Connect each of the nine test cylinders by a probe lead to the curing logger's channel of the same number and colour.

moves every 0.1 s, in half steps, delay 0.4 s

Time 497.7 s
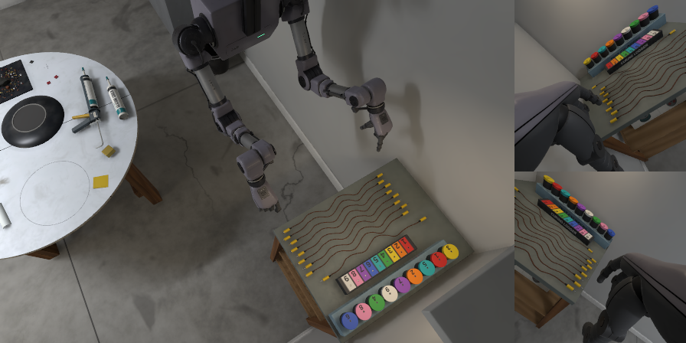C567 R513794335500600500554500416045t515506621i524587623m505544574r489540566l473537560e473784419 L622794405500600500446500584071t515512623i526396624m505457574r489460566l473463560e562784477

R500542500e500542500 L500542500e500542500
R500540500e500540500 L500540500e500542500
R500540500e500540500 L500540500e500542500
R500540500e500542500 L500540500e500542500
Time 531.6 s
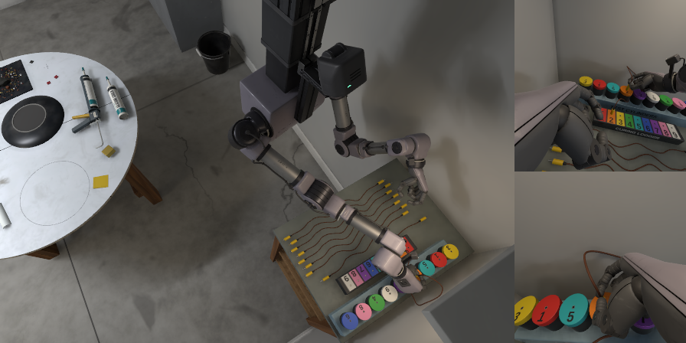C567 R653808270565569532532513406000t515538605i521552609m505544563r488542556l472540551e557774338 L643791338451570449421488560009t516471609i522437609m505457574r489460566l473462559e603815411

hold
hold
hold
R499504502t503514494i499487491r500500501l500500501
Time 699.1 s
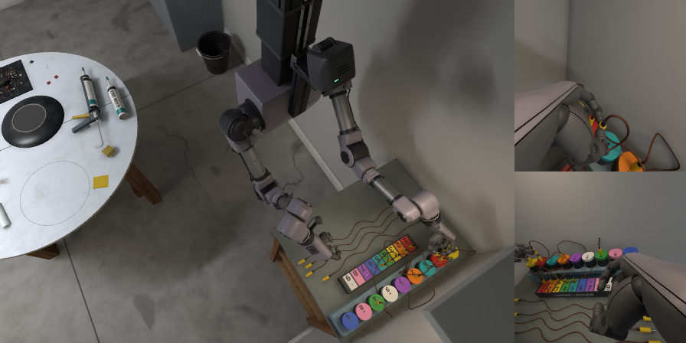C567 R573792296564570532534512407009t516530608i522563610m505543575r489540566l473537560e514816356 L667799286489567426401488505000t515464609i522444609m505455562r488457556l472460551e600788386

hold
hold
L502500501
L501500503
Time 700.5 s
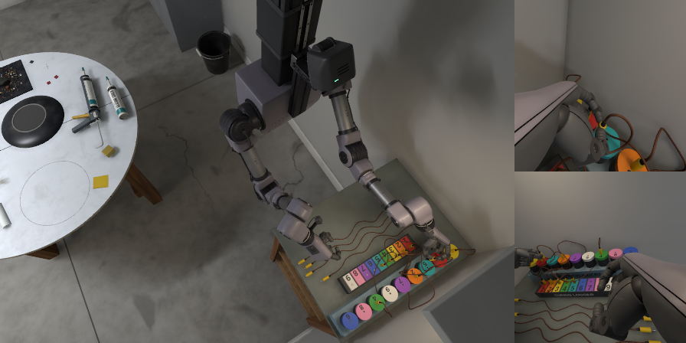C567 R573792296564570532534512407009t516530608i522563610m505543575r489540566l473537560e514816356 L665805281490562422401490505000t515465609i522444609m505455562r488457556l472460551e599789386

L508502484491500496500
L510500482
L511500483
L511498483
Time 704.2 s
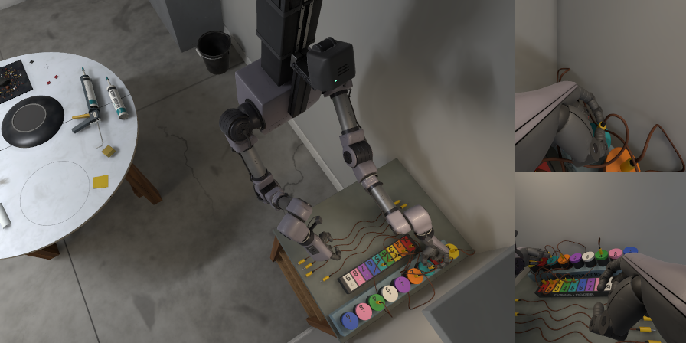C567 R573792296564570532534512407009t516530608i522563610m505543575r489540566l473537560e514816356 L666808277489565425401488504000t515464608i522444610m505455562r488457556l472460551e601781382

L499502502t502491496i499509495
Lt502489495i499511494
Lt502487494i499512493
Lt502486493i499514492
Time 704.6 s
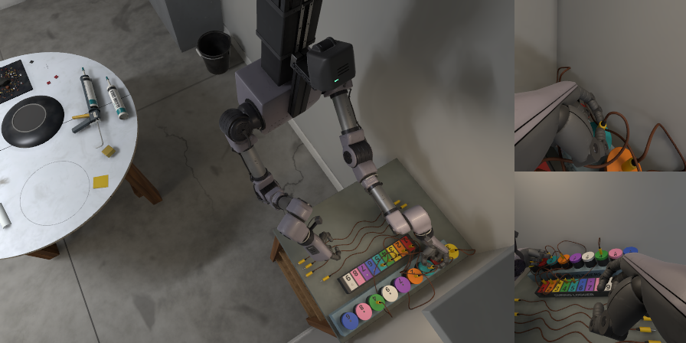C567 R573792296564570532534512407009t516530608i522563610m505543575r489540566l473537560e514816356 L666809277489565425401488504000t515464608i522444610m505455562r488457556l472460551e602781382

Lt503484492i499515490
Lt504483491
Lt504480489i499518487
Lt505475484i498523482
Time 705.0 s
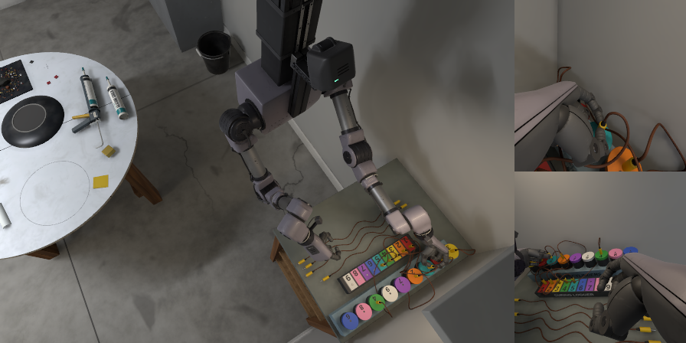C567 R573792296564570532534512407009t516530608i522563610m505543575r489540566l473537560e514816356 L666809277489565425401488504000t515464608i522444610m505455562r488457556l472460551e601782383

Lt505474483i498524481
L500506500t506473482i498524480
L499510502
L499512502
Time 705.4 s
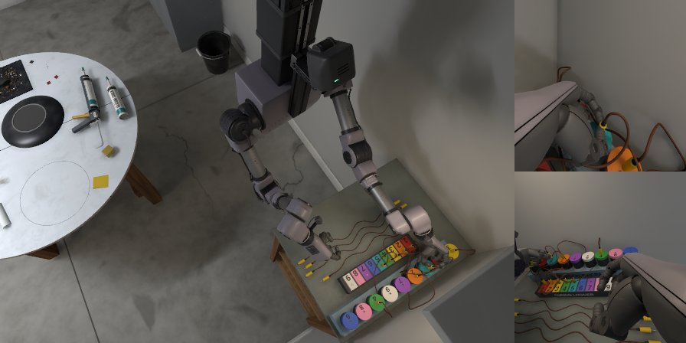C567 R573792296564570532534512407009t516530608i522563610m505543575r489540566l473537560e514816356 L666809277489565425401488504000t514464608i522444610m505455562r488457556l472460551e601782382

L498514503
L498516503503500499500
L499514502
L499514502
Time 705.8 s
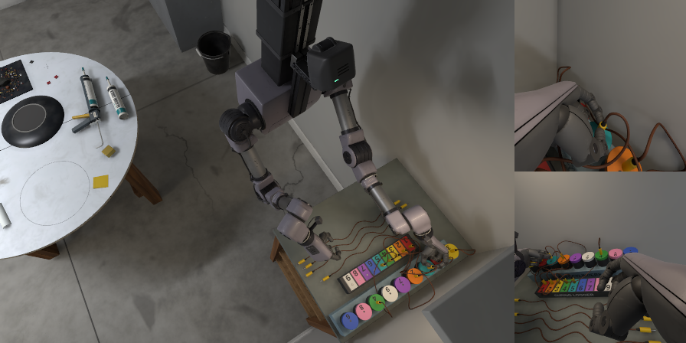C567 R573792296564570532534512407009t516530608i522563610m505543575r489540566l473537560e514816356 L666809277489565425401488504000t514464608i522444610m505455562r488457556l472460551e601782383

L498516503
L498518503
L498522503
L497524505
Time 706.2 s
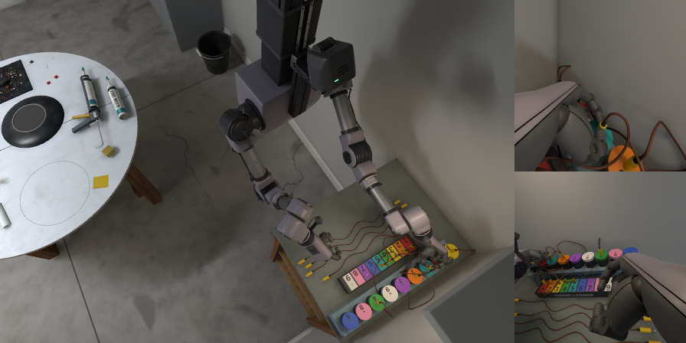C567 R573792296564570532534512407009t516530608i522563610m505543575r489540566l473537560e514816356 L666810277489565425401489504000t515464609i522444610m505455562r488457556l472460551e601782383

L496526507
L496528507
L496530507
L497524505
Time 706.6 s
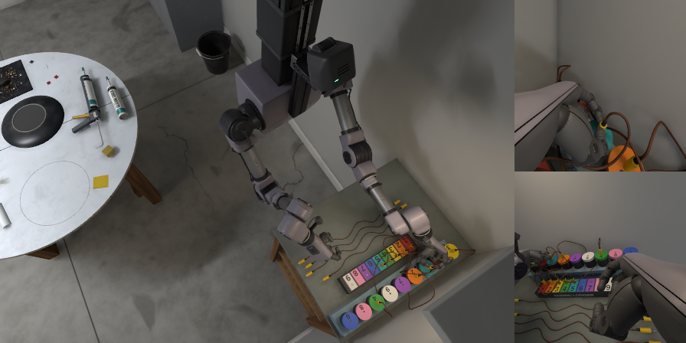C567 R573792296564570532534512407009t516530608i522563610m505543575r489540566l473537560e514816356 L666810277490565425401489504000t515464608i522444610m505455562r488457556l472460551e601782383

L496516502
L497510501
hold
L498506499
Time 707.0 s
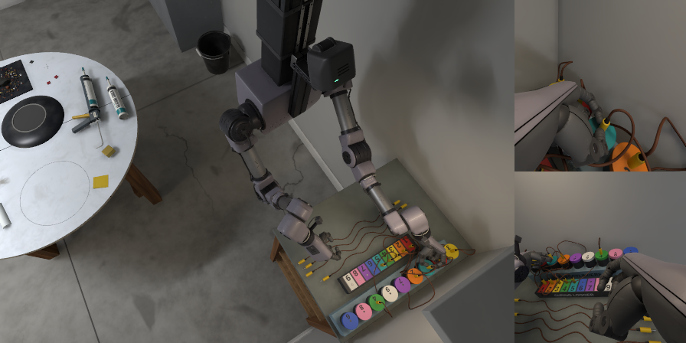C567 R573792296564570532534512407009t516530608i522563610m505543575r489540566l473537560e514816356 L666813278490565425401489504000t514464609i522444610m505455562r488457556l472460551e601783383

L498504499
hold
hold
Lt507472481i498525481
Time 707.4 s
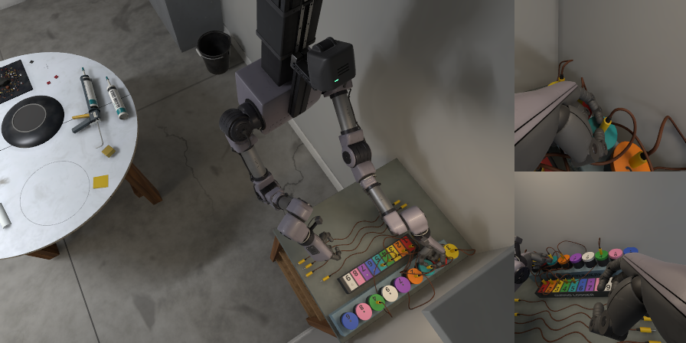C567 R573792296564570532534512407009t516530608i522563610m505543575r489540566l473537560e514816356 L666813278490565425401489504000t513464609i522444609m505455562r488457556l472460551e601783383

hold
hold
L498504499t508474483i499522483m500500501r500501501l500500501
L500502500t506485491i499512491m500501505r500502504l500501504
Lt504499498i500499498m500502508r500501505l501502506
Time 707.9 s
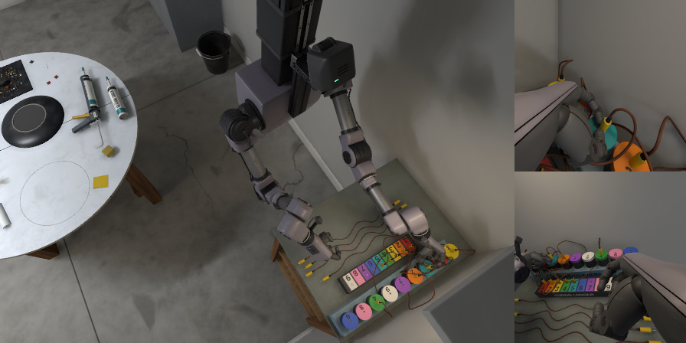C567 R573792296564570532534512407009t516530608i522563610m505543575r489540566l473537560e514816356 L666813278489565425401488504000t512464609i522445609m505455562r488457556l472460551e601783383

L500500500t504505500i501494500m500501508r500503507l500501506
L499486497503500502500t504505499i501493500m500500507r500501505l500501505
L502474494507500504500i501493501r500501505l500501503
L504466491508502506500t500502500r500500505
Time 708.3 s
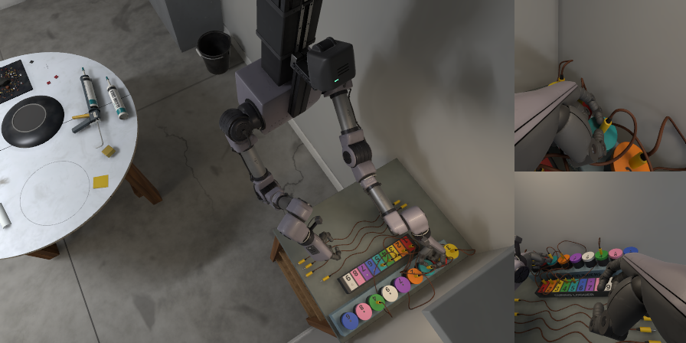C567 R573792296564570532534512407009t516530608i522563610m505543575r489540566l473537560e514816356 L666813278489566425401488504000t512464609i522445610m505456565r488458558l472460553e601783383

L503468492509502504500m500500501r500500503
L499482497i500501500
L498494499502500501500i500502500
hold
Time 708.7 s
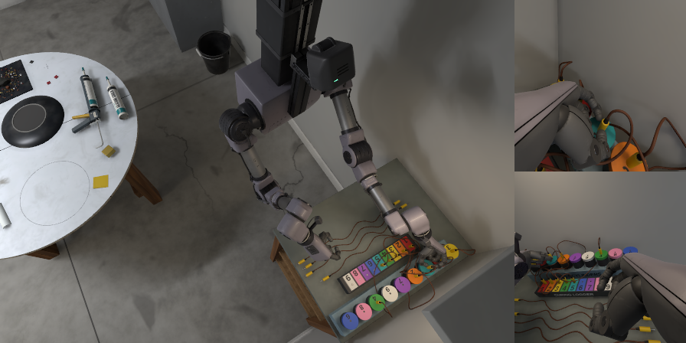C567 R573792296564570532534512407009t516530608i522563610m505543575r489540566l473537560e514816356 L665810277488568428401486503006t516469608i522438609m505457573r489460564l473462559e603778381

hold
Lt500499500i500502500
Lt500496500i500505500
hold
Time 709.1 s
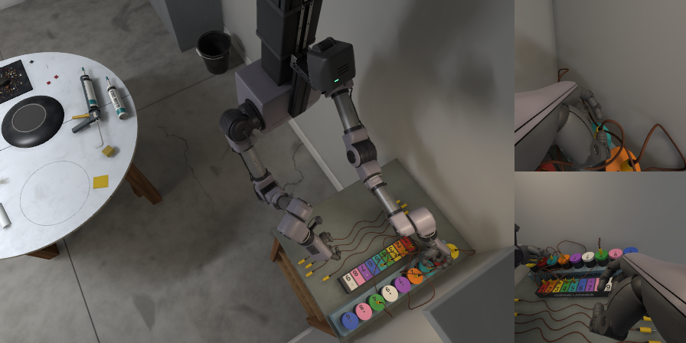C567 R573792296564570532534512407009t516530608i522563610m505543575r489540566l473537560e514816356 L665807277487570430401484503007t516469609i522438610m505457574r489460566l473462559e603775380

Lt500496500i500505500
Lt500497500i500505500
Lt500497500i500505500
Lt500502500i500505500
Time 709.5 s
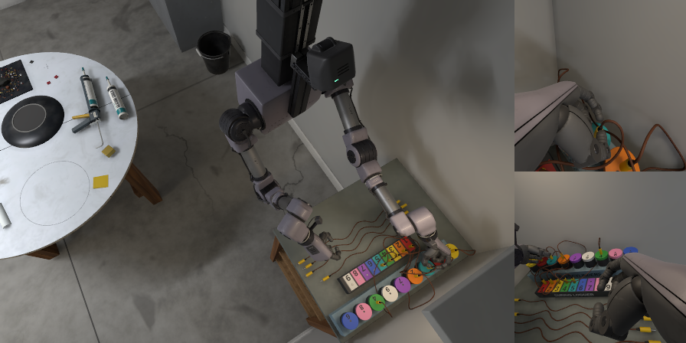C567 R573792296564570532534512407009t516530608i522563610m505543575r489540566l473537560e514816356 L666807276487570430401484503003t516467609i522441610m505457574r489460566l473462559e603775380

Lt500498498i500503498
Lt501495497i500505497m500500498r500499498l500500499
Lt501493497i500505497m500500497r500500497l500500498
L499502502t501493498i500505497m500500497l500500497
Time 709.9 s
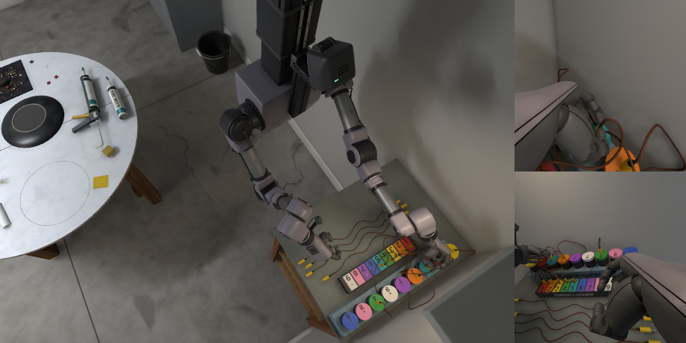C567 R573792296564570532534512407009t516530608i522563610m505543575r489540566l473537560e514816356 L666807276487570430401484503000t516464609i521446610m505457574r489460566l473462559e603775380

L501508503i500506497m500500497r500500497
L498516503t501492497i500507496m500500497r500500497l500500498
L497524505m500500497l500500498
L494534508t501491496i500508495m500500497r500500497
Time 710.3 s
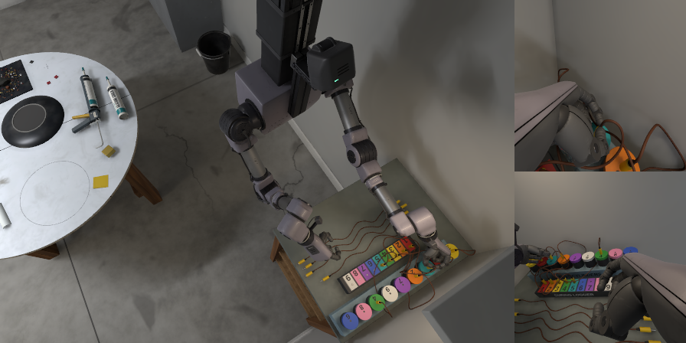C567 R573792296564570532534512407009t516530608i522563610m505543575r489540566l473537560e514816356 L666807277487570430401484503000t516464608i521448610m505457571r489460564l473462557e603775380

L493544510r500499498l500499498
L492550512t500490497i499509494m500499498
L492548512i499510494r500499499
L491550513t500489497i499511494r500499499l500499499
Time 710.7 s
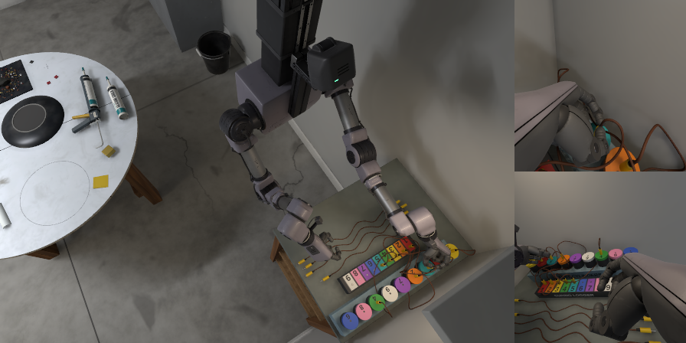C567 R573792296564570532534511407009t516530608i522563610m505543575r489540566l473537560e514816356 L666807276487569429401485504000t516464607i521448610m505457568r489460561l473462555e603777381

Lt500488497i499511493
L492550512
L493542510t500487496i499512492m500500499
L494532508
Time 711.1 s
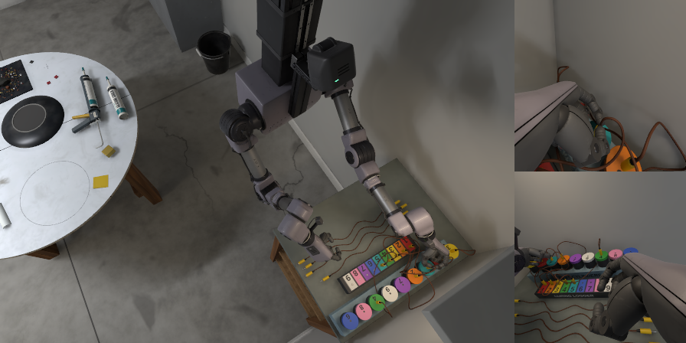C567 R573792295564570532534511407009t516530608i522563610m505543575r489540566l473537560e514816356 L665809276487569428401486504000t517464606i521447609m505456566r488459559l473462554e602779381

L497520505t501485496i499513492r500499499l500500499
L499508502
L501506503t501485495i499514491m500500499r500499498l500499499
L502506501t502484494i499515490m500499498l500499499
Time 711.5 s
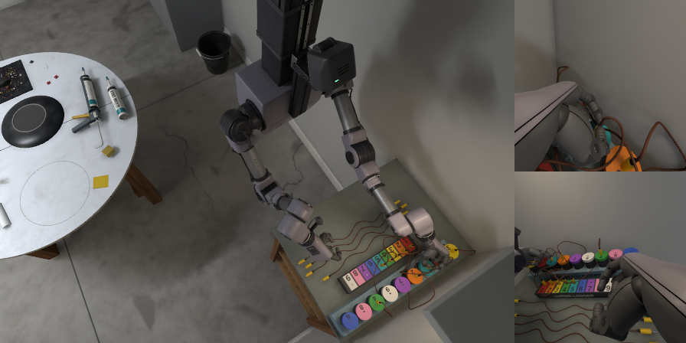C567 R573792296564570532534511407009t516530608i522563610m505543575r489540566l473537560e514816356 L665809276487569429401485504000t517464606i521447609m505456565r488458558l472461553e603777381

hold
hold
L500504500t502485493i499515489
L500500500t501490495i499509492m500501502r500501502l500501501
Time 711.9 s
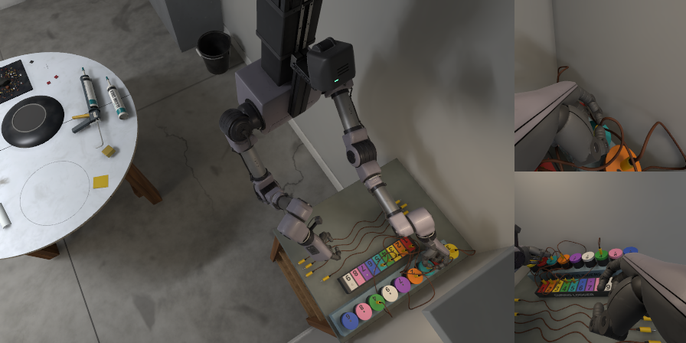C567 R573792296564570532534512407009t516530608i522563610m505543575r489540566l473537560e514816356 L665808276486570430401484503000t516463607i521448610m505456565r488457557l472460552e603775380

Lt500500499i500498497m500502507r500501505l501502505
L501498503t500507501i501490499m500500508r500503509l500501506
L502488516t500508502i501489501m500500506l500500506
L504476529t500508502i501490502m500500505r500501505l500501504
L506458541t499504501i500496501
L506440545t500501500i500499500
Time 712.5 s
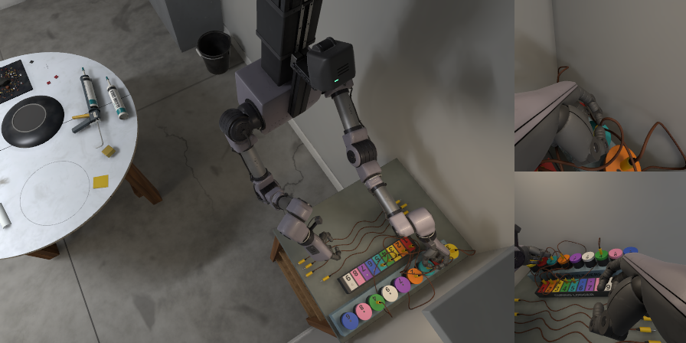C567 R573792296564570532534512407009t516530608i522563610m505543575r489540566l473537560e514816356 L665808276486570430401484503000t516463607i522446609m505456567r488458559l473461554e603775380

L505430539i500501500m500500501
L504438529
L503460517
L501486506
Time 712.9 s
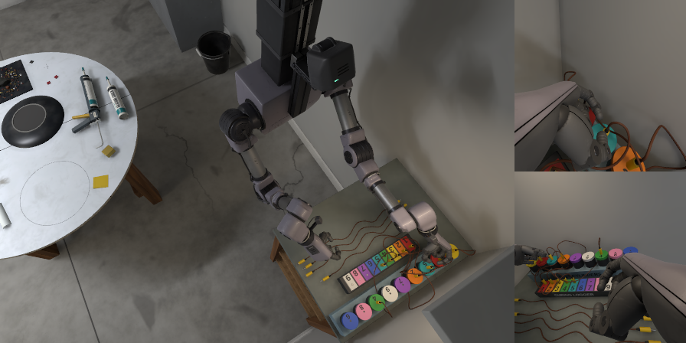C567 R573792296564570532534512407009t516530608i522563610m505543575r489540566l473537560e514816356 L666800284487570430401484503010t515471609i522436610m505456574r489460566l473462559e602783383

hold
hold
hold
B499500500
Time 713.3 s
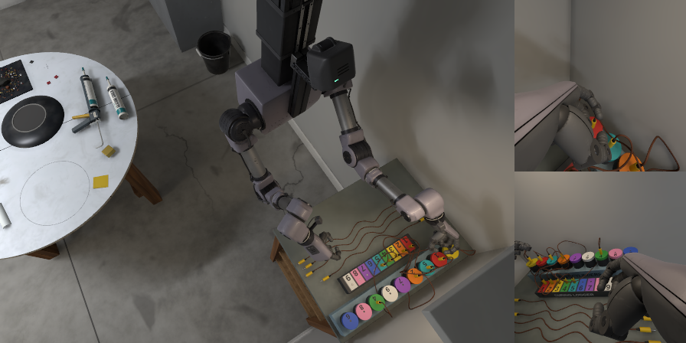C567 R573792296564570532534512407009t516530608i522563610m505543575r489540566l473537560e514816356 L667791288487570430401484503009t516471609i522437610m505456574r489460566l473463559e602784384

B491500499
B478501497
B462502495
B450503494
L498502503 B443503493
B442503493
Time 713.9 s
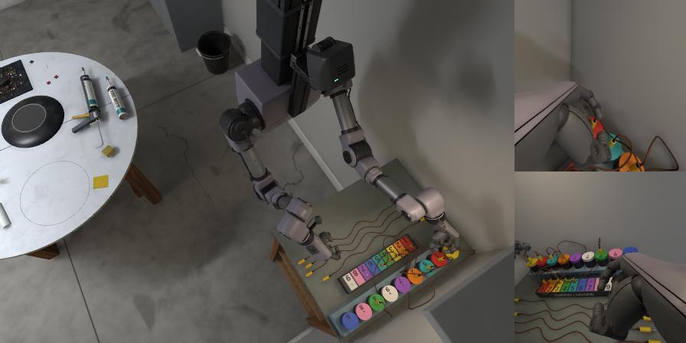C567 R571791298564570532534511407009t516530608i522563610m505543575r489540566l473537560e512816359 L665790290486570430401484504009t516471609i522437610m505456574r489460566l473463559e600784387

B445502494
B455502495
B469501496
B484501498
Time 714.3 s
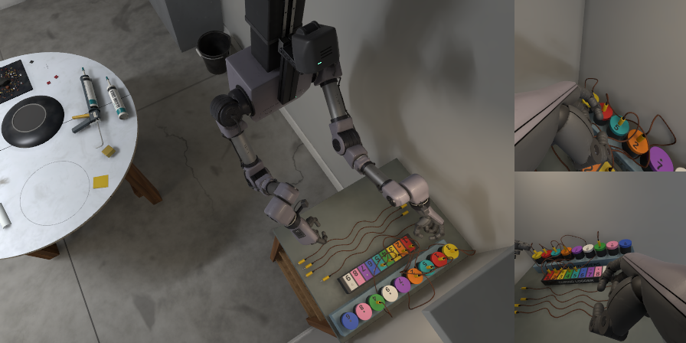C567 R558792315564570531532512406009t516530608i522563610m505543575r489540566l473537560e499816379 L652791305485570430401484505009t516471609i522437610m505456574r489460566l473463559e587784405

hold
hold
hold
hold
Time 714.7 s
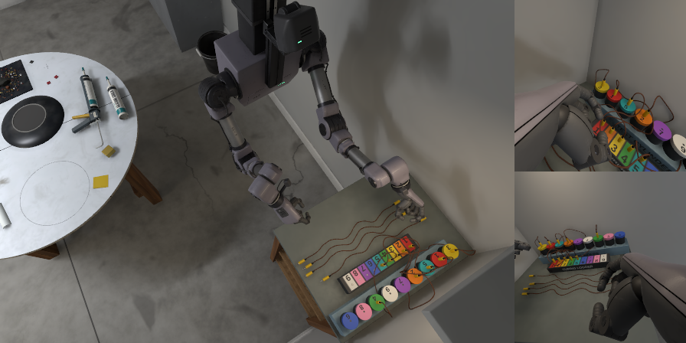C567 R547792330565570530531512406009t516530608i522563610m505543575r489540566l473537560e490816392 L640791319484570430401484507009t516471609i522437610m505456574r489460566l473463559e579784417

hold
hold
R502510489495500508500t500499500i500501500 L505510508509506494500t500501500i500499500
R504520479490498520500t500495500i501505500 L505522518518512486500t500504500i501496500
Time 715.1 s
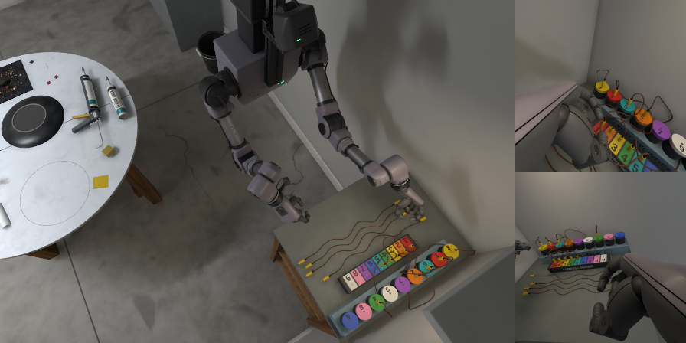C567 R547792329565570530531512406009t516530608i522563610m505543575r489540566l473537560e491816391 L641791318484570430401484507009t516471609i522437610m505456574r489460566l473463559e580784416

R505526473488498526500t500492500i501508500 L508528524523516482500t500508500i501492500
R505528470486498529500t500490500i501510500 L508530524527518479500t500510500i501490500
R505530470484498530500t500489501i501511501 L508532524527518479500t500512501i501489500
R505528470484496530500t500489506i501511506 L508530524527518479500t500511505i501489505
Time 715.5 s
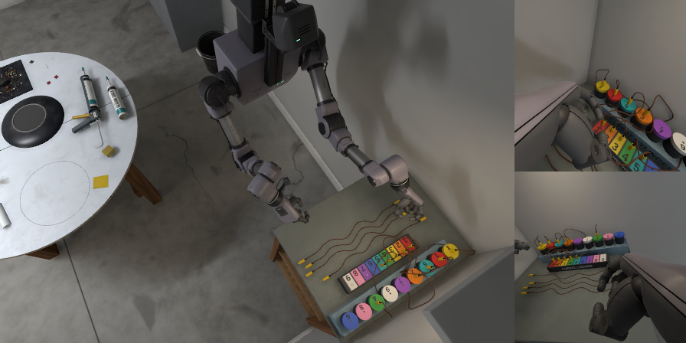C567 R547793328562573528531511405009t516529608i522564610m505543575r489540566l473537560e493815391 L641792320484573434401487509010t516471609i522436610m505456574r489460566l473463559e580784417

R504530472485496531500t500488510i501511510 L507530526529518480500t500512510i501490509
R504528472485498531500t499490512i500507511 L508530524529518480500t500509511i501490512
R506528471485498528500i500506508 L508530524526518481500
R506530471485498528500 L509532527526518481500
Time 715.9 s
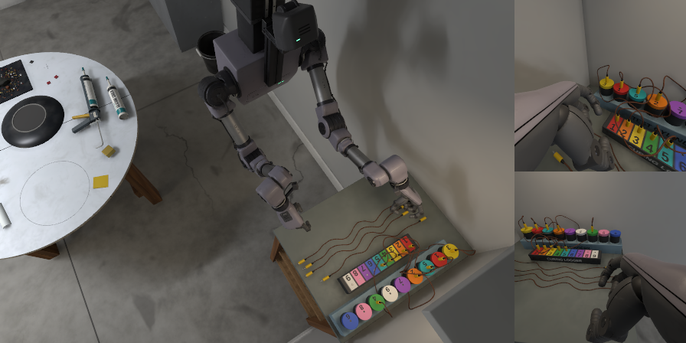C567 R548800321545587521531507405027t516518609i524576610m505543575r489540566l473537560e501811391 L643799326489586451402499520027t516483609i524424610m505456574r489460566l473463559e580786418

R504530472484498530500t500499501i500502501 L509532527526518481500t500502502
R504530472484498530500 L509530527527518479500
R506530471484498530500 L507528526527518479500
R505528470485498528500 L507530523528518482500
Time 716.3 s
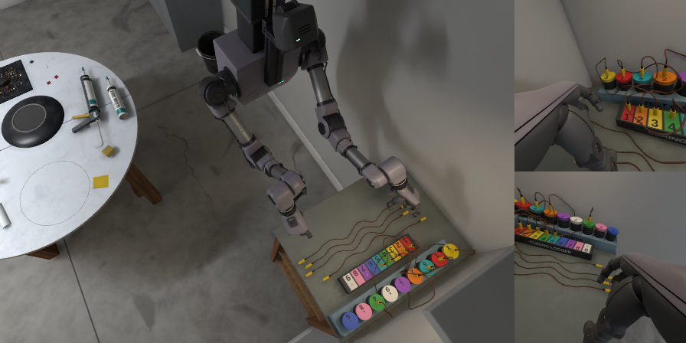C567 R548807314522597512532504405044t515506622i524587623m505543575r489540566l473537560e507807392 L646807333498596472407508536044t516493621i524412623m505456574r489460566l473463559e580788419

R505528473485498528500 L508530524528518482500
R505528473485498528500 L509530527526518481500
R505530473486498529500 L509530527526520481500
R503528473485496528500 L507530526528518482500
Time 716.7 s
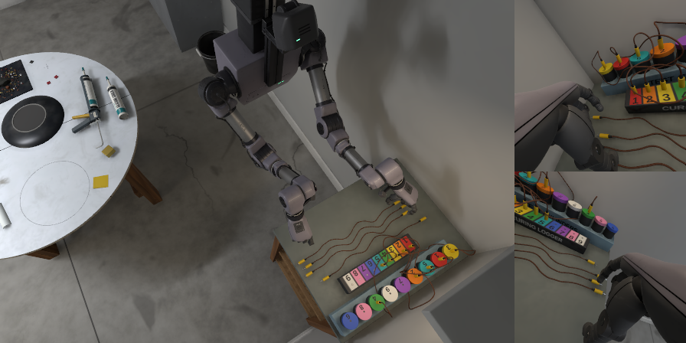C567 R548813308503600502533501406045t515506622i524588623m505543575r489540566l473537560e511805393 L648812338509599489413513548045t515495622i524412623m505456574r489460566l473463559e579790420

R505528473485496528500 L508528524528518482500
R505530473485498528500 L507530526528518482500
R504530474485498528500 L507530526526518481500
R504528474485496528500 L507530526526518481500
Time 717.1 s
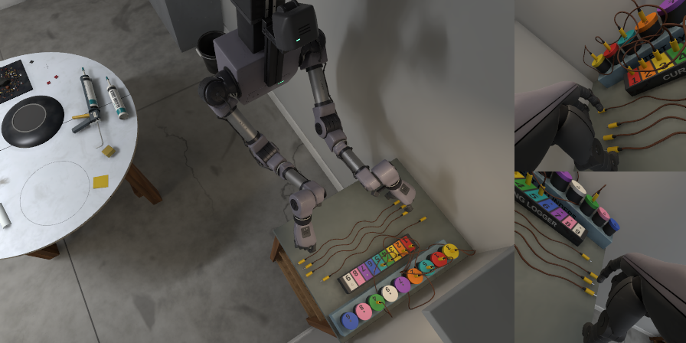C567 R548819302482598492535499406045t515505622i524588623m505543575r489540566l473537560e513803393 L650819344522597507423513562046t515495622i524412623m505456574r489460566l473463559e578794422

R502524478487496525500 L507526523524518484500
R502518482490498520500 L505518518519514488500
R500512488 L504510509511508493500
L501504503
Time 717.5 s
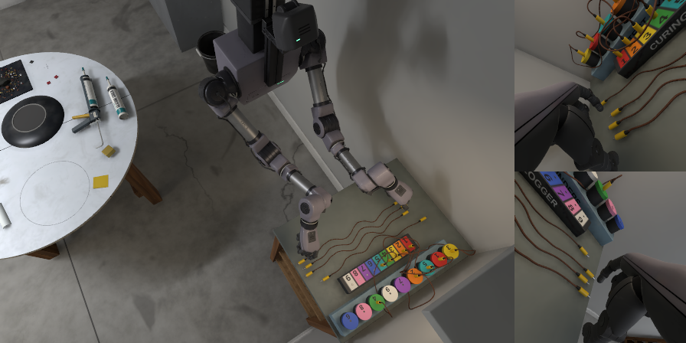C567 R548825296462590481537496407045t515505622i524588623m505543575r489540566l473537560e515801392 L652825350537590522433509574046t515495622i524412623m505456574r489460566l473463559e576798425

hold
hold
hold
hold
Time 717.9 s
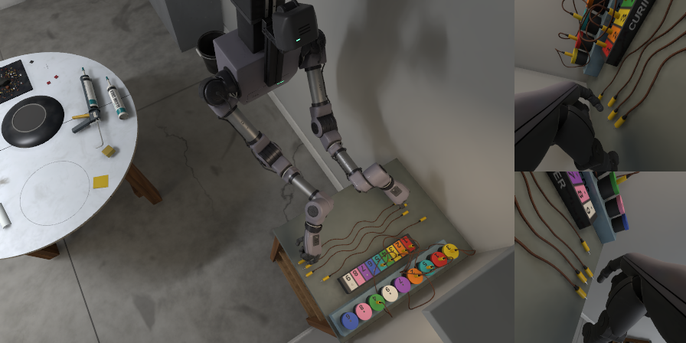C567 R548828292452584475539495408045t515505622i524588623m505543575r489540566l473537560e515799391 L654828354545584529441505580046t515495622i524412623m505456574r489460566l473463559e575800426

hold
hold
R501500498
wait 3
R494522506499500502500 L501524506499498497500
R487542509497498501500 L501544513
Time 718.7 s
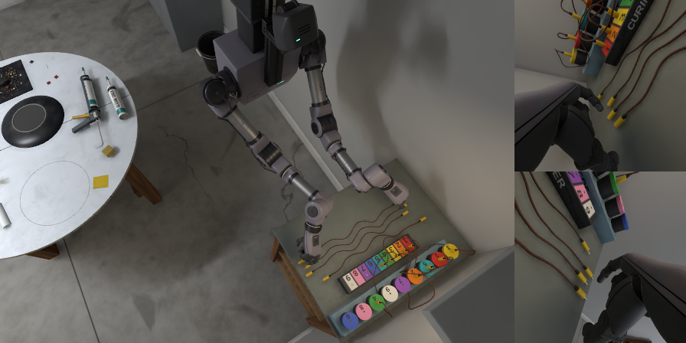C567 R548828292452584475539495408045t515505622i524588623m505543575r489540566l473537560e515799391 L653828354545584529440505580046t515495622i524412623m505456574r489460566l473463559e575800426

R487550509 L500550514
R496540502500500500500 L501538506
R502524497 L502524497
R501516498 L501516498
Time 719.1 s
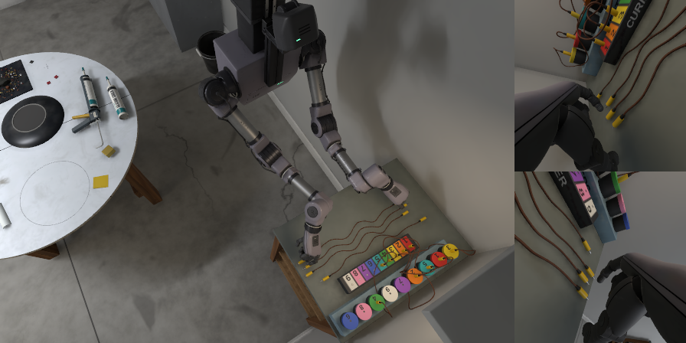C567 R547832293452584474540494408045t515505622i524588623m505543575r489540566l473537560e514802392 L654832355546584529440506580046t515495622i524412623m505456574r489460566l473463559e575802428

R499514502 L498512499
R499510502 L499508502
L500504500
L500504500
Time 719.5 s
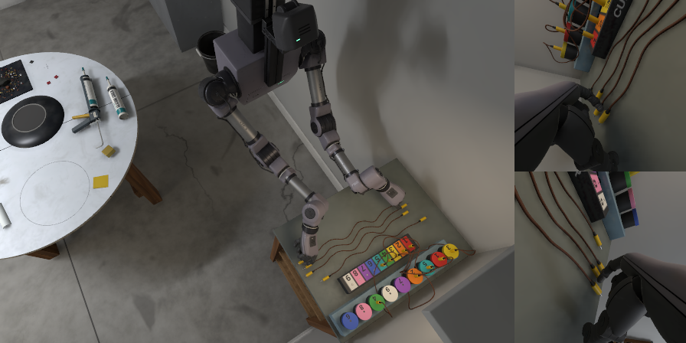C567 R547838293452584474539494408045t515505622i524588623m505543575r489540566l473537560e512803392 L654838355546584529440506580046t515495622i524412623m505456574r489460566l473463559e575803429

Lt500499499
hold
Rt501502498i500499498 Lt500498498i500501498
R496504500497500505500t501505493i500495493 L500506504502500497500t501495494i500505493
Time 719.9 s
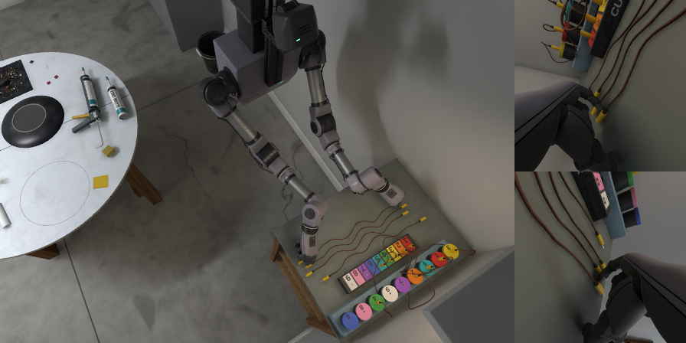C567 R547839293452584474539494408045t515505622i524587623m505543575r489540566l473537560e512803392 L654839355546584529440506580046t515496622i524413623m505456574r489460566l473463559e575803429

R493506500495500508500t501508489i500492489 L503508507505500492500t501492490i500508489
R492506502495500508500t500510489i499490489 L503508507505500492500t501490489i500510489
R494506501496500507500t500511492i499490493 L503506507503500492500t500489492i499510493
R494506501497500505500t500511496i499490497 L503504507503500492500t499489496i499510497
R494506501497500505500t500510499i499490499 L503506507504500493500t500490499i499510500
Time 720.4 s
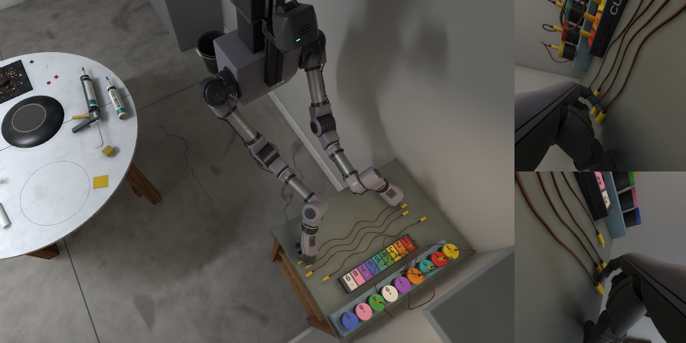C567 R546840293450582473540494408037t516510616i524582616m505543575r489540566l473537560e512804393 L654840356548582530440506580037t515490616i524419616m505456574r489460566l473463559e575803429

R496504500494502506500t500510500i499490500 L500504504503500495500t500490500i499510500
R498502499494502506500t500501500i500499499m500500499 L499502502502498494500t501496500i500502499
R500502500497500505500t501506498i500494497m500500497r500501498l500500498 L501500498502498494500t501494497i500507496m500500498r500500498l500500498
R501500498497500505500t501512495i499488494r500500497l500500497 L502500497503500495500t501489495i499512493m500500497r500500497
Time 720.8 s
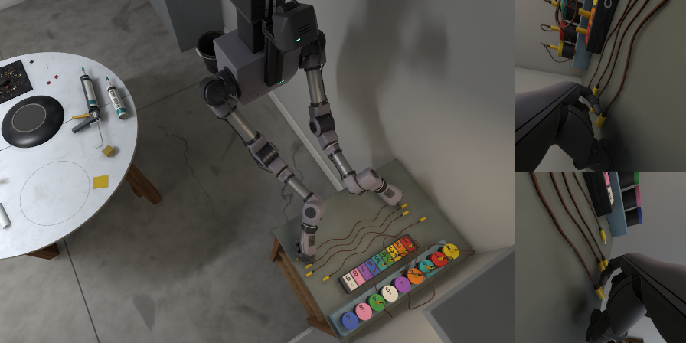C567 R544841293446579470540493409018t516523608i523569609m505543575r489540566l473537560e512804393 L655841357553579532440507580019t515477608i523431610m505456574r489460566l473463559e574804430

R502500497497500505500t502514494i499486493m500500497r500500497 L503498495504500493500t501487494i499514493m500500497l500500497
R503500495497500505500t499495502i500503503m500500502r500500502l500500501 L500502496504500493500t499506502i500497503m500500502r500500502l500500502
R502500497497500505500t500494503i500503504 L500502496502500494500t500505502i500497504l500500502
R502500497494500506500t500499501i500499502m500500501r500500501l500500501 L500502496502500494500t501500500i500500502m500501500r500499500l500499500
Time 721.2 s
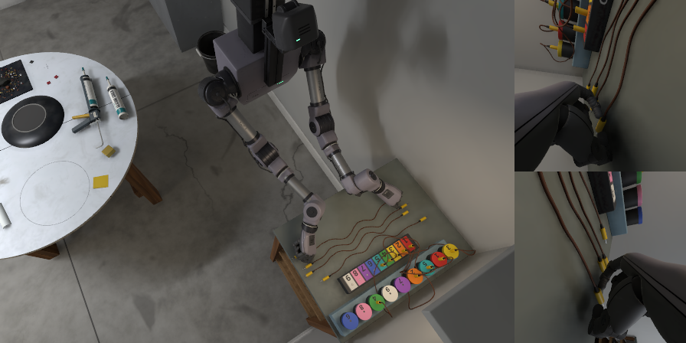C567 R544841293442575468539491409002t516534606i522558606m505543572r489540564l473537558e512804393 L655841357556575534440509579002t516466605i522443605m505456572r489460564l473463558e574804430

R504502498t501508497i499491496m500500497r500500497l500500498 Lt501491497i499508497m500500497r500500497l500500497
R504504498498500503500t500501500i500502501m500500501r500500501l500500501 L502502497502500497500t499499501i500497501m500500501r500501500l500500501
R502504497499502502500r500500502 L502504497t499503502r500501502
R502506497t500497502i501507503 L502504497499500497500t500504503i501493503
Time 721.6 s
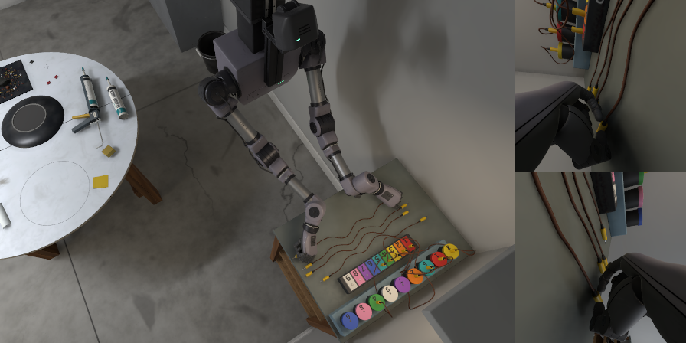C567 R544841292440572466540490409007t516530608i522560609m505543574r489540566l473537559e512803392 L656841357559572536440510580006t516470607i522441608m505457574r489460566l473462559e575803429

Li500498501
L500502500i500499501
Lt500500499
hold
